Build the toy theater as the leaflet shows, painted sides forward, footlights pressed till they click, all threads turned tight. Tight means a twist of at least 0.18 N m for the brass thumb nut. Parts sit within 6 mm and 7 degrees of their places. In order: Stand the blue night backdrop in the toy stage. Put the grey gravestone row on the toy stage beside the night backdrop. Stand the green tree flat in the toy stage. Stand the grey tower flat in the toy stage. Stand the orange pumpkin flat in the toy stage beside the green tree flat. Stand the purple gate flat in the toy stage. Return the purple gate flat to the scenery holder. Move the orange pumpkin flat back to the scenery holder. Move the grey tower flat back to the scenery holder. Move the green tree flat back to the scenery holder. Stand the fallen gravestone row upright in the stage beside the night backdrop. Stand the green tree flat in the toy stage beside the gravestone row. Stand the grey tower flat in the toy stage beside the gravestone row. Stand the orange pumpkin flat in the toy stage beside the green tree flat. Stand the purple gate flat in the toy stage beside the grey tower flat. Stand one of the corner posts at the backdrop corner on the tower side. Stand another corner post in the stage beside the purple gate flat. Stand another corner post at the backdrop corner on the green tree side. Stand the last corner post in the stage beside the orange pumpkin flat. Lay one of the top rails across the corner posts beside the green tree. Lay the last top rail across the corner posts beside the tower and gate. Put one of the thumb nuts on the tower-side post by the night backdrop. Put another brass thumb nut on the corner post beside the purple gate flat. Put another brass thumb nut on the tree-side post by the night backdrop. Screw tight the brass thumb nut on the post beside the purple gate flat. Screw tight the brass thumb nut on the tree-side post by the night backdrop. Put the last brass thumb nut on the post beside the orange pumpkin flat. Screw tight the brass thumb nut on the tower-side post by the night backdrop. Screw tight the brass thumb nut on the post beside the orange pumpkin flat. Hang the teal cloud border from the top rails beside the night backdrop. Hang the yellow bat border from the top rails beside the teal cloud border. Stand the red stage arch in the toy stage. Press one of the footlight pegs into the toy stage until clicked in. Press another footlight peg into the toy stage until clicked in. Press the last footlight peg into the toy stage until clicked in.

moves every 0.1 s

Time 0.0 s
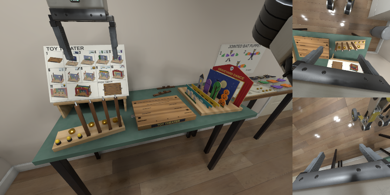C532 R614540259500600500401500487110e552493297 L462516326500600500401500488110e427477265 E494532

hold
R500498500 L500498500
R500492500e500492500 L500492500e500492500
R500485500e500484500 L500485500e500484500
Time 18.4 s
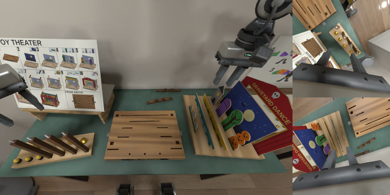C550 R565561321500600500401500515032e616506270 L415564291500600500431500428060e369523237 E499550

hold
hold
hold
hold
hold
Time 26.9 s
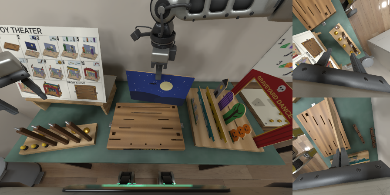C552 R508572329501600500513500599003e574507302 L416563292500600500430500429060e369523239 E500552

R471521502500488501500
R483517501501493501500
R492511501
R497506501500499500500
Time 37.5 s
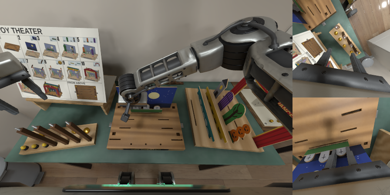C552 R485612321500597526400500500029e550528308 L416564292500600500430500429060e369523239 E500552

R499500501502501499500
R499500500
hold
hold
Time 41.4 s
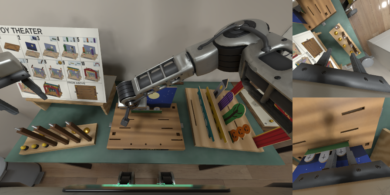C552 R485615322502594533400502501029e548529307 L416563292500600500430500429060e369523239 E500552

R500504500
R500507500
R500509500
R500500501500500500500
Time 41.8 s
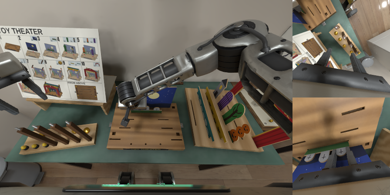C552 R485615322502594533400501501029e548529308 L416564292500600500430500429060e369523240 E500552

R500500500
hold
hold
hold
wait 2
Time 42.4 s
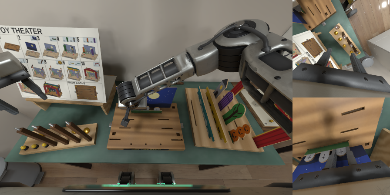C552 R485615322502594533400501501029e548529307 L416563292500600500430500429060e369523239 E500552

R500501500
R500502501
R500504501
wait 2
R500503501
hold
R501504500
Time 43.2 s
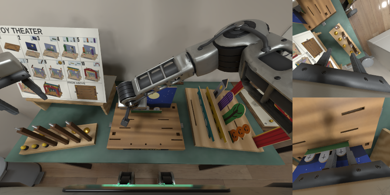C552 R485615322502594533400501501029e548529308 L416564292500600500430500429060e369523240 E500552

R500503500
R499503500
R499503501499500499500
hold
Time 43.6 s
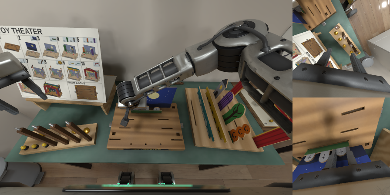C552 R485615322502594533400502501029e548529308 L416563292500600500430500429060e369523240 E500552

R500503501
hold
R501503502
R502503501500500500500
hold
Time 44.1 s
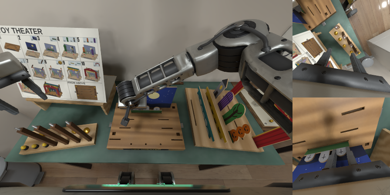C552 R485615322501595532400501501029e548529308 L416564292500600500430500429060e369523240 E500552

R502503500
R503504500
R503504499
hold
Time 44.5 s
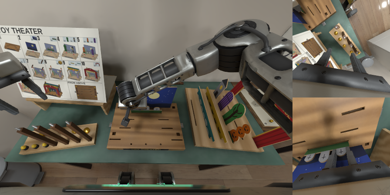C552 R485615322501594533400501501029e548529308 L416564292500600500430500429060e369523240 E500552

R503505498
R502505498
hold
R501505497
hold
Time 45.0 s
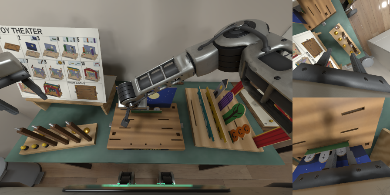C552 R485615322501594534400501501029e548529308 L416564292500600500430500429060e369523240 E500552

R500505498
R499505499
R499504499
R498504499
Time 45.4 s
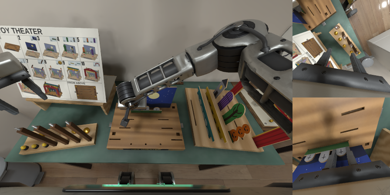C552 R485615322502594533400502501029e548529307 L416564292500600500430500429060e369523240 E500552

R498504500
R498503501
R499503502
hold
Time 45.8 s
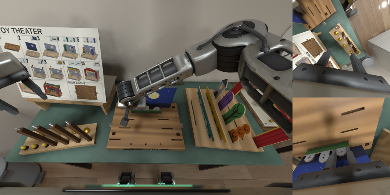C552 R485615322502595532400502501029e547529308 L416563292500600500430500429060e369523240 E500552

R499502502
R501502503
hold
R503502503
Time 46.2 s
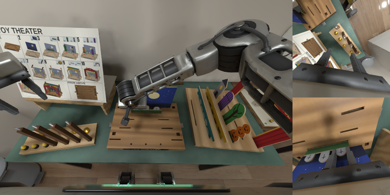C552 R485615322501595532400501501029e548529308 L416563292500600500430500429060e369523240 E500552

R501503502
hold
R500504501
hold
R501504501
R501503501500499499500
R503503501
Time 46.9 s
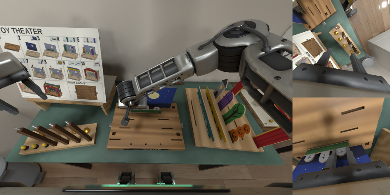C552 R485615322501595533400501500029e548529308 L416564292500600500430500429060e369523240 E500552

R504504500
R504504499
R505504498
R506505498
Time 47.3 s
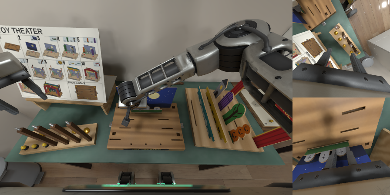C552 R485615322501594533400501500029e549529308 L416564292500600500430500429060e369523240 E500552

R505505497
R504505497499501499500
R503506497
R502506497
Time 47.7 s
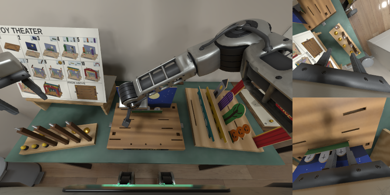C552 R486615321501594534400501500029e549529308 L416564292500600500430500429060e369523240 E500552

R501506497
hold
R499505497
R498505497
